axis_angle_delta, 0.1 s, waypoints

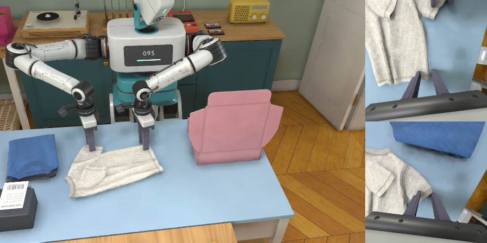R 392 -258 778, 0 0 -100, -97 -25 0, 36. L 410 -47 778, 0 1 -100, -97 -26 0, 36. Base. Camera 1535 -118 1788, -77 15 -62, 16 99 4

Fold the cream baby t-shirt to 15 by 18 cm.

right position: 0.0 0.0 -0.3; rotation: 0.66 -0.37 -0.66 0.7
left position: 0.0 0.0 -0.1
base: 0.0 0.0 0.0
